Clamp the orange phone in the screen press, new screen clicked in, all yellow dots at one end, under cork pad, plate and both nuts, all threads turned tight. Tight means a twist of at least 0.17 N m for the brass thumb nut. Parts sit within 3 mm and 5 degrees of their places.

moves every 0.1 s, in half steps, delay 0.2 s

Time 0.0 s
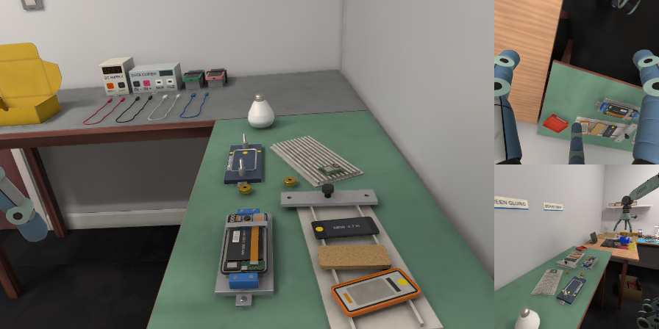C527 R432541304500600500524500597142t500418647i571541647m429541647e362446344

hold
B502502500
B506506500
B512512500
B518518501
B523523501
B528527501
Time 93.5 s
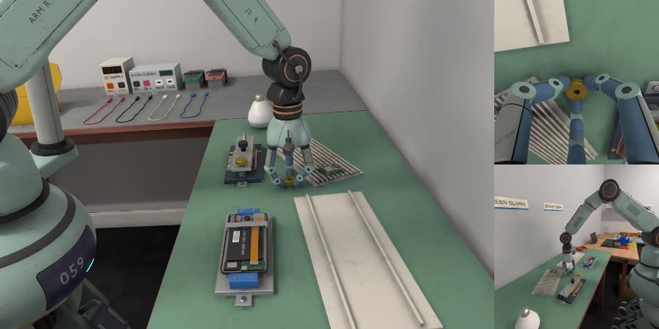C527 R515601430499600500418499558021t500482646i516509646m483509646e458475406

R483424530500476500500
R468442561500456500500
R457464583500442500500
R455478590500436500500
R455486590500434500500
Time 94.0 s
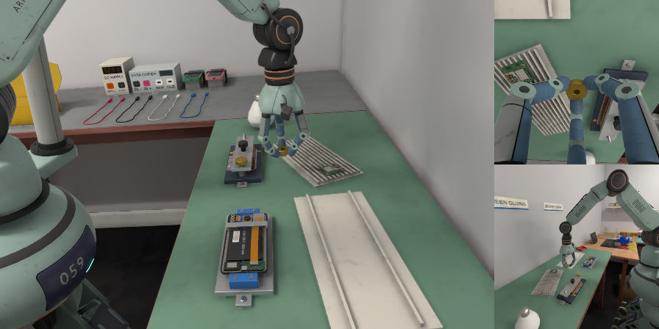C527 R510584439500600501407500537021t500482646i516509646m483509646e449466409

R454492591500432500500
R453500590500434500500
R454504588500436500500
R457508583501444502500
R461514575501452502500
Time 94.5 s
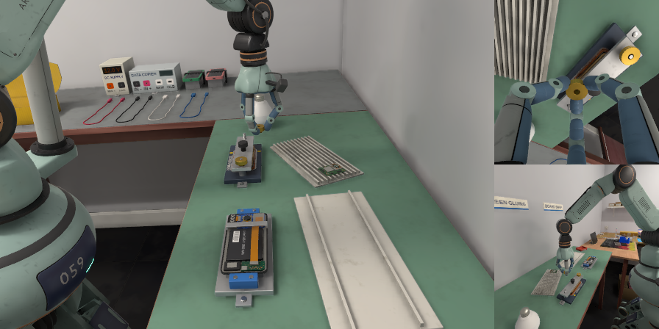C527 R498581464500600500403500476021t500482646i516509646m483509646e444466420

R473520554500466500500
R485528531502480499500
R493526514503490500500
Ri476484484m525487484
R500502500
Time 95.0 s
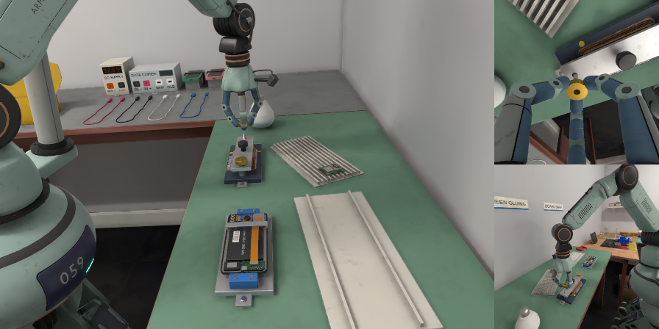C527 R490587479500600500417500444021t500482646i516509646m483509646e444471428

hold
hold
R502504499
R503508497
R503510497
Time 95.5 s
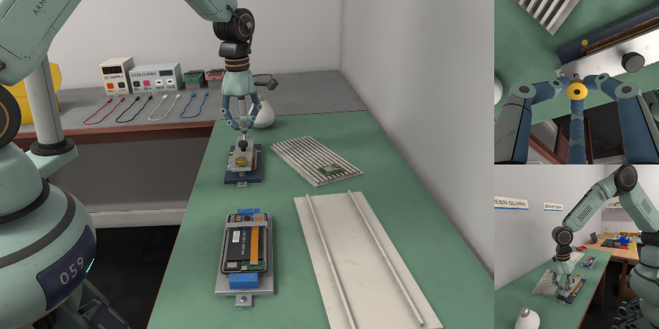C527 R490588479500600501417500444021t500482646i516508646m484510646e444471428

R502510499
R500512500
R500514500i475486483m524486484
R500512500
R500508500
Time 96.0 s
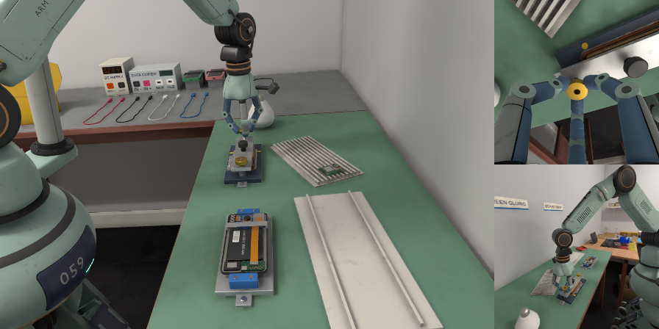C527 R490591479500600501417500444021t500482646i516508646m484510646e445473429

R500504500
hold
hold
R500502500498546501500
R500502500498592501500
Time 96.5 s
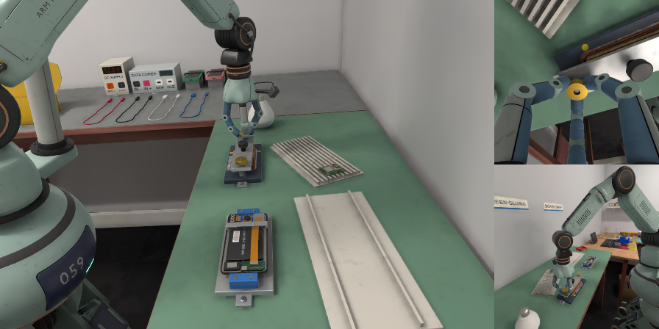C527 R490592479500600501417500444021t500482646i516509646m484510646e446473429

R500502500500608500500
R500502500500612500500
R501502502500612500500
R501502502500610500500
R501502502500612500500t500519490m523485485
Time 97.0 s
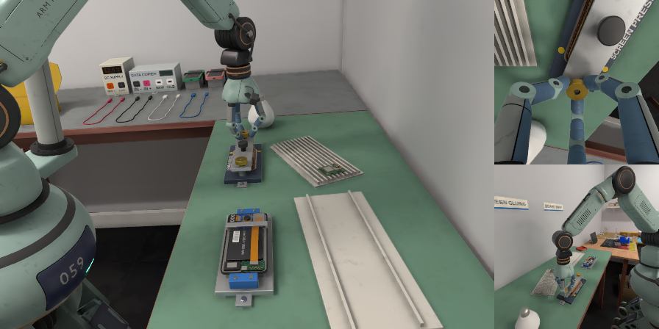C527 R490592479500600500406500535021t500482646i516509646m484510645e446473429

R501502502500610500500
R501502502500610500500
R501502502501612502500
R501502502501612502500i474487483m523485485
R501502502500610500500
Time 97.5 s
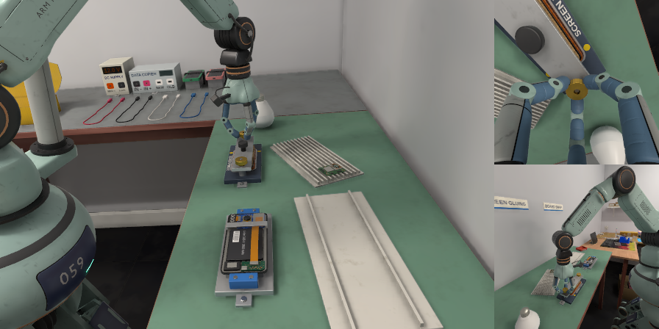C527 R490592479500600500483500598021t500482646i517508646m484510645e446473430

R501502502500608500500
R501502502500610500500
R503502500500610500500
R503502500500610500500
R503502500500610500500
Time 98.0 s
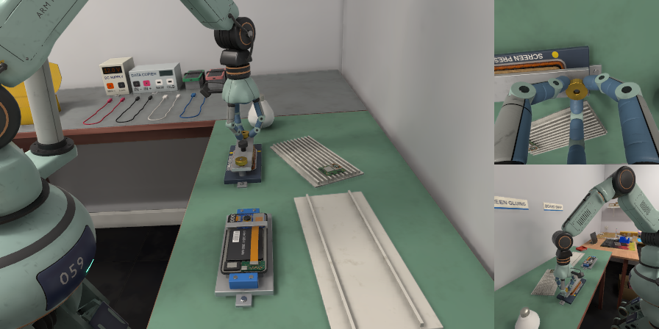C527 R490592479500600500576500565020t500482646i516509646m484509645e445473430

R503502500500602500500
R503502500500564500500
hold
hold
R503502500502500499500
